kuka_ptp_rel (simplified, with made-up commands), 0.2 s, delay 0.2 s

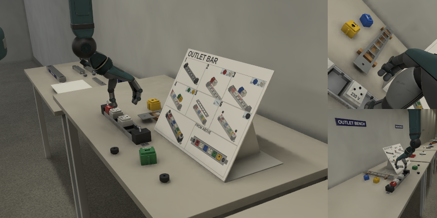R joints 4 54 129 -40 -4, 493 -16 951, 1 -4 -100, 100 -1 1, 54, tips 15 12 124, 23 82 125, 6 81 125. Torso joints 860. Base. Camera 121 -1211 1343, 38 87 -32, 91 -42 -6

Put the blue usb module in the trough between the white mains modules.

PTP_REL {A1 -0.63, A2 0.38, A3 -1.64, A4 1.16, A5 1.91}
GRIP(61.5)
SET_thumb({thumb_x 0.0, thumb_y -5.1, thumb_z 0.0})
SET_index({index_x 1.0, index_y 5.2, index_z 0.0})
SET_middle({middle_x 0.0, middle_y 5.1, middle_z 0.0})
